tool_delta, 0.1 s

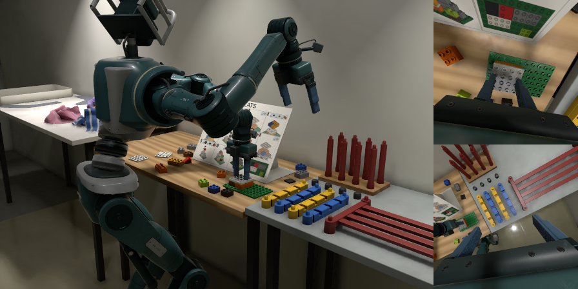R 228 220 1152, 30 94 16, 47 0 -88, 110. L 86 536 1464, 0 100 0, 67 0 -74, 42. Base. Camera 584, 0 28 96, 100 1 0

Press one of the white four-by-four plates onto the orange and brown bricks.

R501501500500500500500 L501499469499501504512 B500500500
